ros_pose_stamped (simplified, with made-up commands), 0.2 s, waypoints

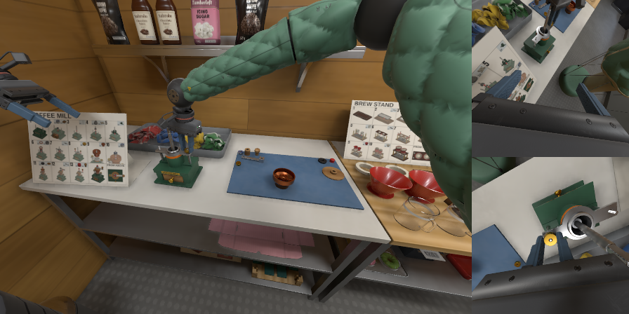R 617 329 157, -1 9 -100, 13 99 9, 25. L 471 635 311, 19 -67 -72, -89 -42 15, 110. Camera 144 28 488, 80 18 -58, 22 -98 1
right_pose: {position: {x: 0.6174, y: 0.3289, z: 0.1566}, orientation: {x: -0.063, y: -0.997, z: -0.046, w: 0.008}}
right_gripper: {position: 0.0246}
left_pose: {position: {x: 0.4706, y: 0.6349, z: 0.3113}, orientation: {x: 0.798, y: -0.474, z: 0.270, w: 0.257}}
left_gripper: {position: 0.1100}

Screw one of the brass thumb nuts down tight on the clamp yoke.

right_pose: {position: {x: 0.6171, y: 0.3286, z: 0.1565}, orientation: {x: -0.065, y: -0.997, z: -0.049, w: 0.007}}
right_gripper: {position: 0.0336}
left_pose: {position: {x: 0.4702, y: 0.6347, z: 0.3116}, orientation: {x: 0.802, y: -0.470, z: 0.266, w: 0.254}}
